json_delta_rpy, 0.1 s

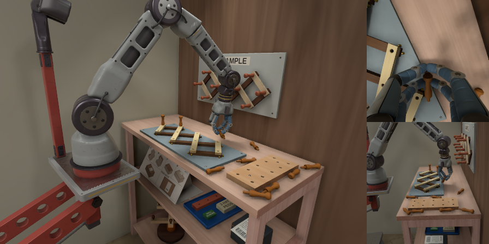R 817 -158 62, 2 14 -99, 85 -52 -6, 0, tips 19 -8 144, 18 4 143, -18 11 145, -18 -12 146. Base. Camera 18 -700 371, 69 67 -28, 70 -71 2

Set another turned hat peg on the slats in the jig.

{"arm": {"position": {"x": -11.9, "y": 18.0, "z": 5.9}, "rotation": {"roll": 5.5, "pitch": 0.9, "yaw": 3.9}, "thumb": {"thumb_x": 0.0, "thumb_y": -5.1, "thumb_z": 2.0}, "index": {"index_x": 0.0, "index_y": 7.1, "index_z": 3.7}, "middle": {"middle_x": 0.0, "middle_y": 6.6, "middle_z": 3.7}, "ring": {"ring_x": 0.0, "ring_y": -7.1, "ring_z": 3.8}}}
